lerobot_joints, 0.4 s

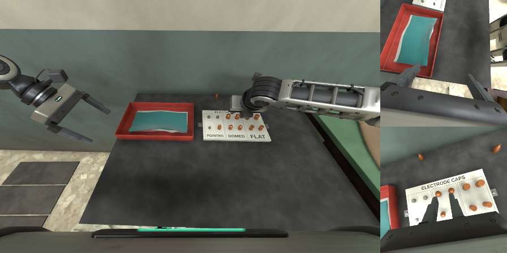R joints 77 51 -92 116 47 -74 76, 489 -196 82, 51 -3 -86, -7 -100 0, 27. L joints 91 83 -97 107 122 -73 -76, 369 295 146, -3 -57 -82, -100 6 0, 109. Torso joints 394. Base. Head 0 52. Camera 115 0 460, 61 0 -79, 0 -100 0
{"right_j1.pos": 76.9, "right_j2.pos": 51.0, "right_j3.pos": -91.8, "right_j4.pos": 116.0, "right_j5.pos": 47.1, "right_j6.pos": -73.6, "right_j7.pos": 76.1, "right_grip.pos": 25, "left_j1.pos": 90.7, "left_j2.pos": 82.9, "left_j3.pos": -96.5, "left_j4.pos": 107.3, "left_j5.pos": 122.1, "left_j6.pos": -73.3, "left_j7.pos": -75.8, "left_grip.pos": 99, "t1.pos": 393.9, "forward.pos": 0.0, "left.pos": 0.0, "turn_left.pos": 0.0, "pan.pos": -0.1, "tilt.pos": 52.1}

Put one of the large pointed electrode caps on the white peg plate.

{"right_j1.pos": 76.8, "right_j2.pos": 56.9, "right_j3.pos": -89.8, "right_j4.pos": 105.4, "right_j5.pos": 52.4, "right_j6.pos": -65.6, "right_j7.pos": 63.9, "right_grip.pos": 27, "left_j1.pos": 90.6, "left_j2.pos": 82.8, "left_j3.pos": -96.6, "left_j4.pos": 107.3, "left_j5.pos": 122.1, "left_j6.pos": -73.3, "left_j7.pos": -75.8, "left_grip.pos": 99, "t1.pos": 393.9, "forward.pos": 0.0, "left.pos": 0.0, "turn_left.pos": 0.0, "pan.pos": -0.1, "tilt.pos": 52.0}
